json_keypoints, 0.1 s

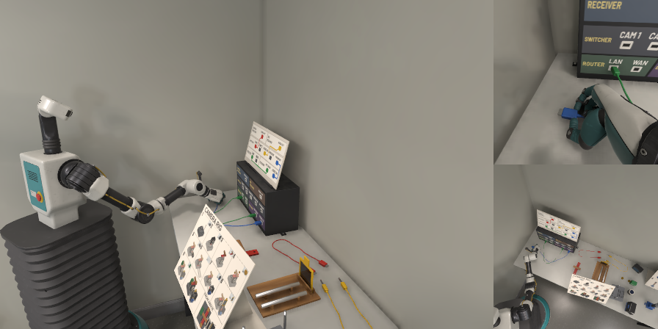R 710 -289 -1, 45 36 -82, 64 -77 1, 7, tips 18 30 107, 20 61 109, 6 44 67, -10 40 60, -21 39 54. Base. Camera -580 -1407 824, 77 54 -33, 57 -82 -2
{"arm": {"points": [655.9, -331.9, 97.7, 700.9, -278.9, -1.0, 718.1, -299.7, -0.6], "thumb": [17.8, 30.3, 106.9], "index": [20.3, 61.1, 109.1], "middle": [6.5, 43.5, 67.2], "ring": [-9.6, 39.9, 59.8], "little": [-21.1, 39.3, 54.3]}, "base": [0.0, 0.0, 0.000]}

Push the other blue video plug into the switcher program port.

{"arm": {"points": [655.9, -332.2, 99.2, 703.2, -281.9, 0.6, 715.9, -297.3, 0.9], "thumb": [19.1, 44.6, 99.4], "index": [21.6, 45.5, 99.4], "middle": [6.5, 43.5, 65.1], "ring": [-9.7, 41.0, 57.7], "little": [-20.8, 39.7, 53.0]}}
